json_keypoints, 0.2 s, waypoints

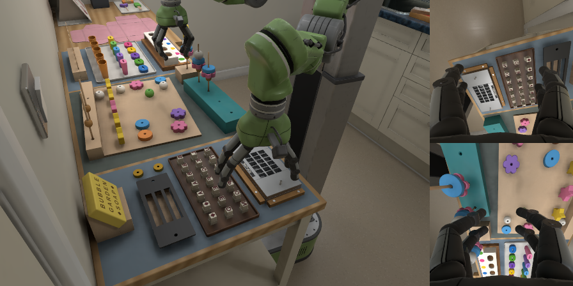R 380 -139 176, 1 1 -100, 100 9 1, 51, tips 18 -34 146, 18 34 147, -18 34 147, -18 -34 146. L 348 424 147, 0 0 -100, 98 -18 0, 126, tips 18 74 147, 18 -74 147, -18 -74 147, -18 74 147. Base. Camera 581 799 576, -27 -72 -64, -94 34 2
{"right": {"points": [379.4, -140.2, 296.4, 344.8, -141.7, 176.1, 415.9, -135.3, 176.8], "thumb": [18.4, -33.6, 146.5], "index": [18.4, 33.7, 146.8], "middle": [-18.4, 34.3, 146.6], "ring": [-18.4, -33.8, 146.3]}, "left": {"points": [348.0, 424.6, 267.2, 419.6, 411.0, 147.0, 275.9, 437.7, 147.3], "thumb": [18.4, 74.0, 146.6], "index": [18.4, -74.1, 146.5], "middle": [-18.4, -74.1, 146.5], "ring": [-18.4, 74.1, 146.5]}, "base": [0.0, 0.0, 0.000]}

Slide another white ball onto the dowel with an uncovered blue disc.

{"right": {"points": [392.1, -172.6, 252.0, 358.5, -173.5, 131.4, 429.6, -169.0, 132.6], "thumb": [18.2, -33.2, 146.4], "index": [18.4, 33.6, 146.9], "middle": [-18.4, 34.7, 146.9], "ring": [-18.4, -33.9, 146.2]}, "left": {"points": [347.1, 424.4, 267.7, 418.7, 410.8, 147.6, 275.1, 437.6, 147.8]}}
